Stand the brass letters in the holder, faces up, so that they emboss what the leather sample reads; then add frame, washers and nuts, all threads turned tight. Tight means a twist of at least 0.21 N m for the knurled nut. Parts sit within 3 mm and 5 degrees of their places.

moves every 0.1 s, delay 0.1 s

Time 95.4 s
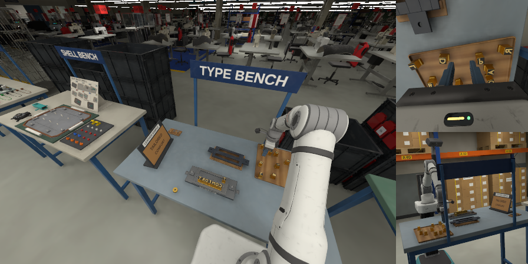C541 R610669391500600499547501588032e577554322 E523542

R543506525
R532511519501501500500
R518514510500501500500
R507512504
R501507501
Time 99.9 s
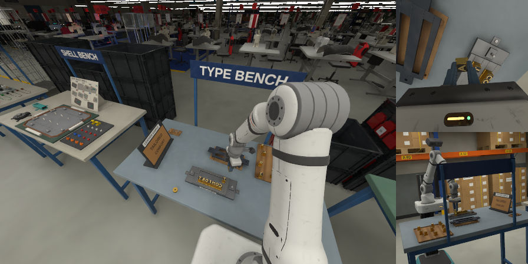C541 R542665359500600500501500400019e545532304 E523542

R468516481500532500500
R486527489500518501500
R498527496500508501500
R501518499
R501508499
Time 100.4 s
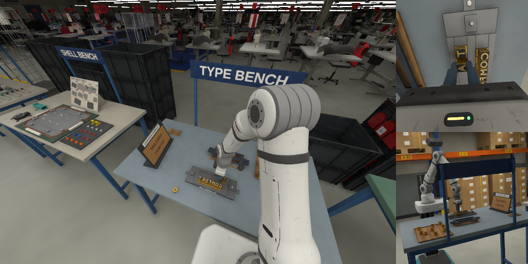C541 R531675352500600500461500408019e537534306 E523542

R501502499
hold
hold
R500500500
R501501500
R501503500
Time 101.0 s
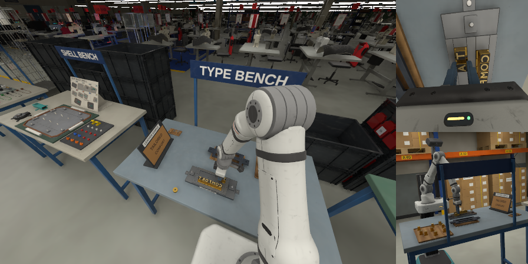C541 R531677352500600500461500408019e537535309 E523542

R501505500
R501505500
R502503499
R501501499
hold
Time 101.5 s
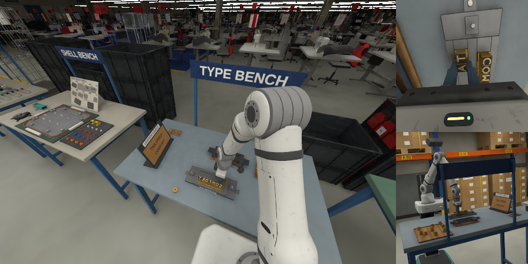C541 R532679352500600500461500408019e537536310 E523542

R500500500
hold
R500500500500500500513
hold
hold
hold
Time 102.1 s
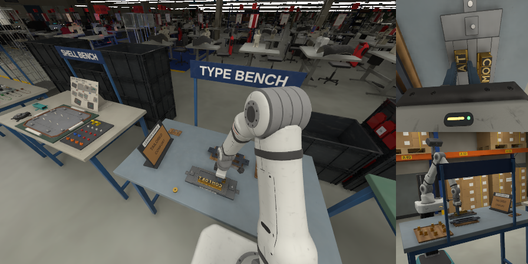C541 R532679352500600500461500408025e537537311 E523542

hold
hold
R500492500
R503483500500501500500
R516476503500506500500
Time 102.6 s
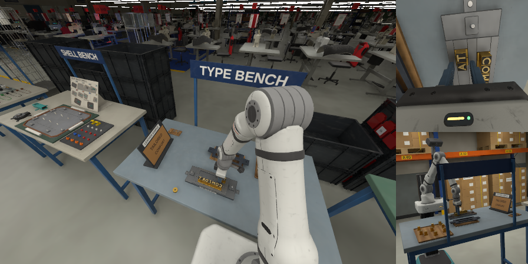C541 R532677352500600500461500408032e537536309 E523542

R531476507500512500500
R547484512499518500500
R557494515499523500500
R561500516500525499500
R562500516500525499500
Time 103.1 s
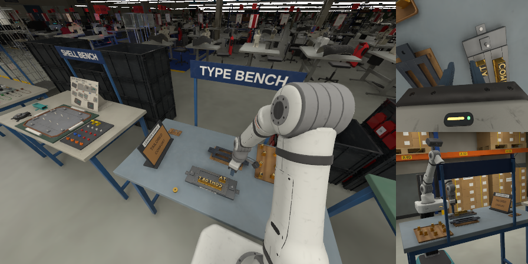C541 R553669357499600499436499423032e548532305 E523542

R562500515500525499500
R562500516500525499500
R562501515500525499500
R562500515501525499500
R562500516501525500500
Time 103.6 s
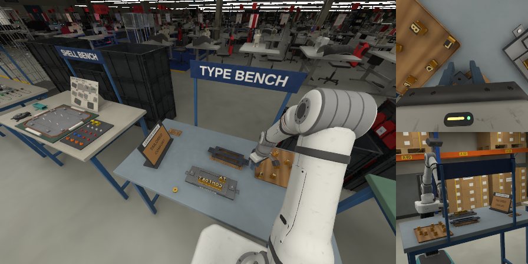C541 R586669364500600499408500460032e565537309 E523542

R562500516500525500500
R562500516500524499500
R560501515500523499500
R551504512500520499500
R539509510500516499500
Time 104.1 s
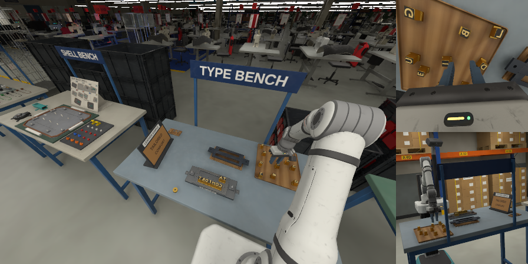C541 R618669372499600500400499503032e582547312 E523542

R522513506500509499500
R509513502500504500500
R502508500
hold
R499500500
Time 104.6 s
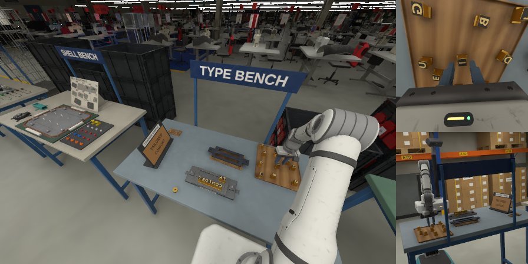C541 R627675374500600500401500515032e589554316 E523542

hold
hold
hold
R500506499
R500512498
R500515498
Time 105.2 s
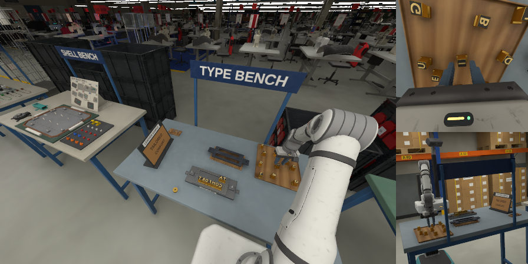C541 R627676374500600500401500515032e589554316 E523542

R500513499
R499509500
R500505500
R500502500
hold
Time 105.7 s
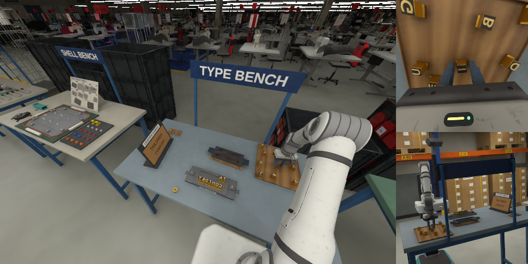C541 R627682373500600500401500515032e590557318 E523542

R500500500501500500468
hold
R500499500
hold
hold
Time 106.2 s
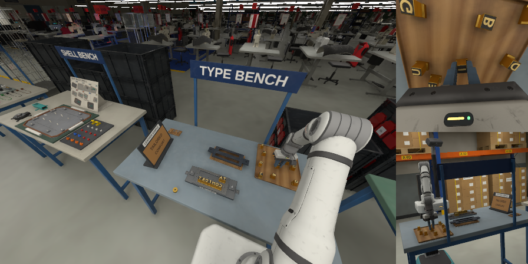C541 R627682374500600500401500515020e590557318 E523542

hold
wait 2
R500491500
R499480499
R495464498500498500500
R487455497500495500500
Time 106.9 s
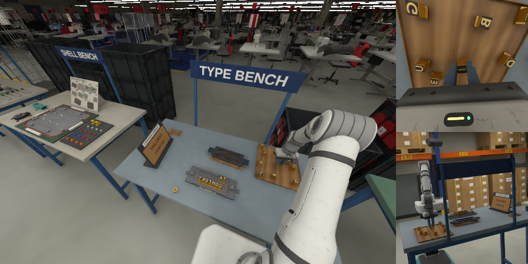C541 R626676373500600500401500514019e589555316 E523542

R467467494500488500500
R447487489499481500500
R437498487499477500500
R436499487500476500500
R436499486500475500500
